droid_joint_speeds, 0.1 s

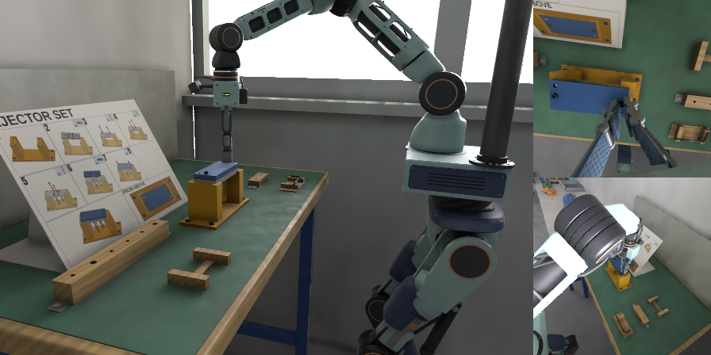R joints 7 43 47 88 -34 64 -158, 530 221 137, 0 0 -100, 42 -91 0, 9. Torso joints 384. Base. Camera 98 1122 346, 33 -91 -26, -94 -34 2

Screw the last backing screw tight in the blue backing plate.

[-0.29, -0.17, -0.48, -0.03, 0.37, -0.12, 1.85, 1.00, 0.000, 0.000, 0.000, 0.00]
